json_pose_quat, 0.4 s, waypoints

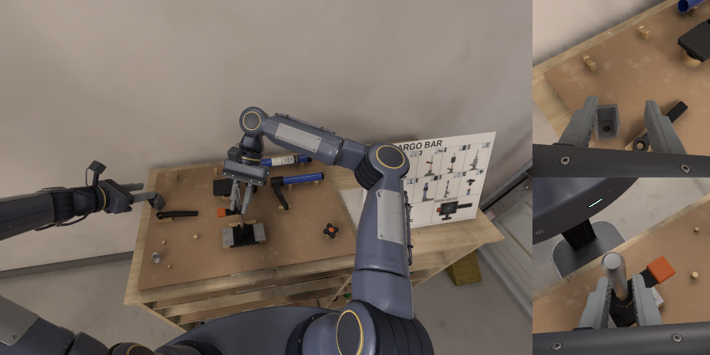R 405 -1 195, -58 31 -75, 47 88 0, 21. L 551 279 140, 56 -56 -61, -70 -72 1, 47. Base. Camera 50 -12 724, 64 -11 -76, -17 -99 0
{"right": {"position": [0.405, -0.001, 0.195], "rotation": [0.341, -0.226, -0.908, -0.085], "gripper": 0.021}, "left": {"position": [0.551, 0.279, 0.140], "rotation": [0.170, 0.833, -0.337, 0.405], "gripper": 0.047}, "base": [0.000, 0.000, 0.000]}

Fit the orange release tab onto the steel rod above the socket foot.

{"right": {"position": [0.406, -0.002, 0.122], "rotation": [0.338, -0.228, -0.909, -0.087], "gripper": 0.000}, "left": {"position": [0.552, 0.293, 0.107], "rotation": [0.122, 0.867, -0.264, 0.406]}}
